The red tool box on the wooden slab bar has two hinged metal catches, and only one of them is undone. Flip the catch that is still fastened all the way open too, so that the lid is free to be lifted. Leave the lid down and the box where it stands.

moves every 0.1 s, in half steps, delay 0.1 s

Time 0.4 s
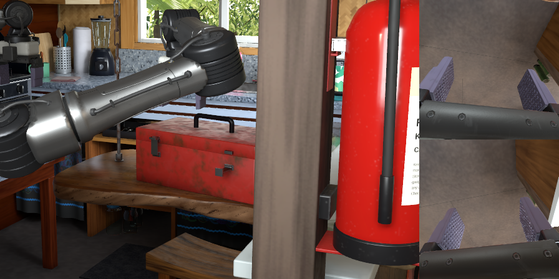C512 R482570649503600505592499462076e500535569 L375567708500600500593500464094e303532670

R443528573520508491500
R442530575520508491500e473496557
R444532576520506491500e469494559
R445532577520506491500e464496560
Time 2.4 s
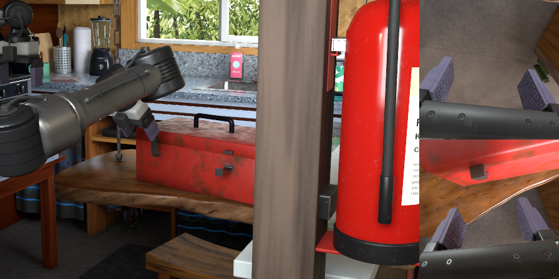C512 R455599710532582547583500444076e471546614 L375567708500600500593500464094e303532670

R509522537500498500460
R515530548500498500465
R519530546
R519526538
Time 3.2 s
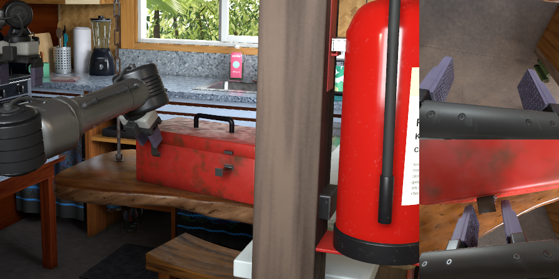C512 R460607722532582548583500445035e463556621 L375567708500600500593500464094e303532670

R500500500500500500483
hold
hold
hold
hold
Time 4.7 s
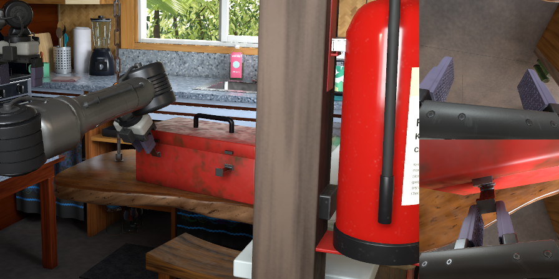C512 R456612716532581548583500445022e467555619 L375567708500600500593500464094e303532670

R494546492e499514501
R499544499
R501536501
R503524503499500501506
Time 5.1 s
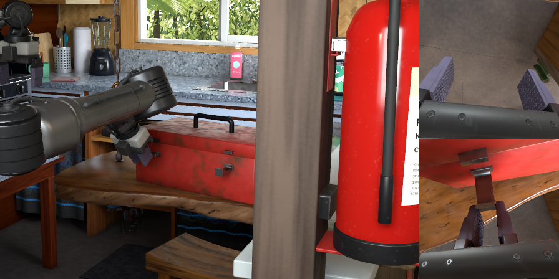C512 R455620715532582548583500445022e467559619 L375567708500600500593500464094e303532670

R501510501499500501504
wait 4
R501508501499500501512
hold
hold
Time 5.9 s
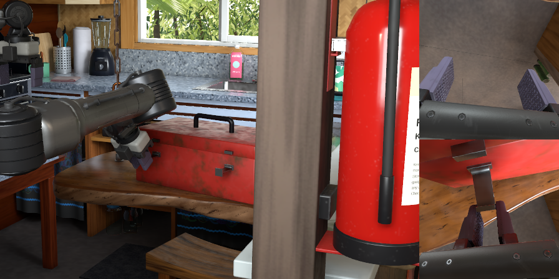C512 R455622715532581548583500445022e467559619 L375567708500600500593500464094e303532670

hold
hold
hold
R494494492500500500540
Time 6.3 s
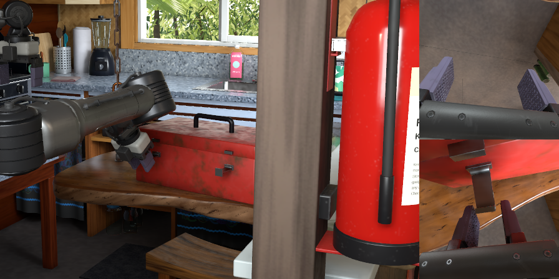C512 R455623715532582548583500445034e466560620 L375567708500600500593500464094e303532670

R485482478500500500540
R477468464500500500540
R471454453500500500540
R466442448500500500533
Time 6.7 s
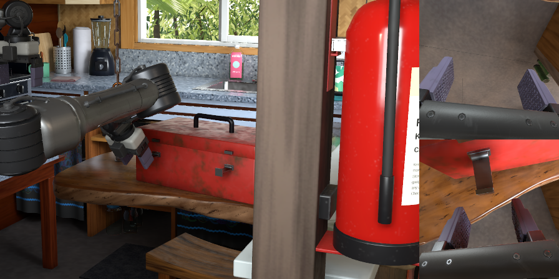C512 R451616708532582548583500445070e471553616 L375567708500600500593500464094e303532670

R468436450
R472440457
R478448465
R485464478
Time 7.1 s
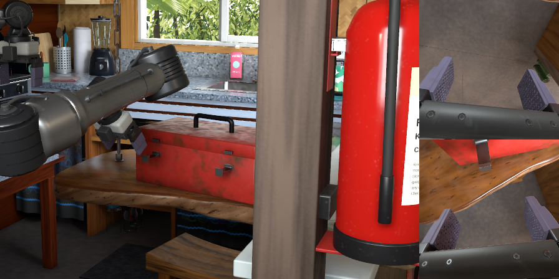C512 R444603698532582548583500445094e474543611 L375567708500600500593500464094e303532670

R494484492
hold
hold
hold
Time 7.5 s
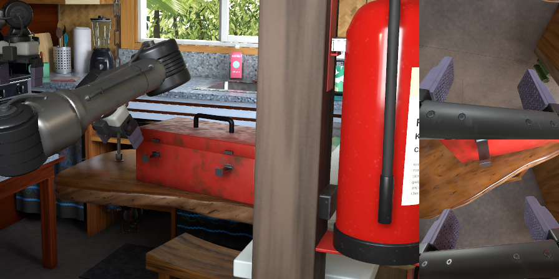C512 R444601697532582548583500445094e474542610 L375567708500600500593500464094e303532670

hold
hold
hold
hold
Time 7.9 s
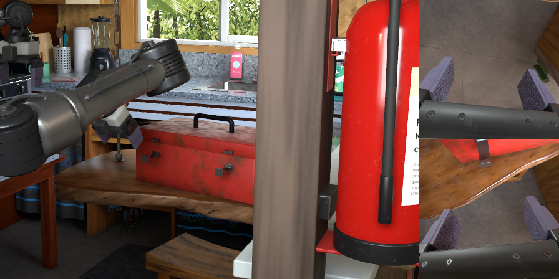C512 R444601697532582548583500445094e474542610 L375567708500600500593500464094e303532670

hold
hold
hold
hold
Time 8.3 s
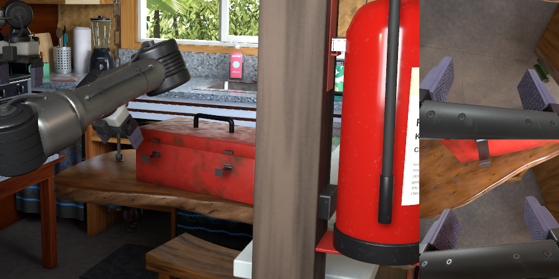C512 R444601697532582548583500445094e474542610 L375567708500600500593500464094e303532670

done
